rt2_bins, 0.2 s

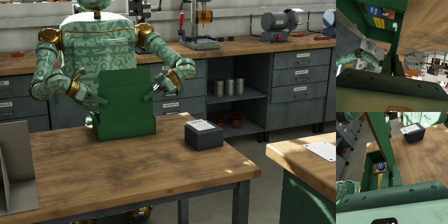R 604 -90 172, 2 87 -50, 100 -2 1, 7. L 608 84 171, -4 -86 -52, 100 -5 0, 8. Base. Camera 2147 -378 644, -89 32 -32, 35 94 -2

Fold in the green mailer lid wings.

0 130 128 128 128 128 128 255 128 128 128 128 128 128 255 128 128 128
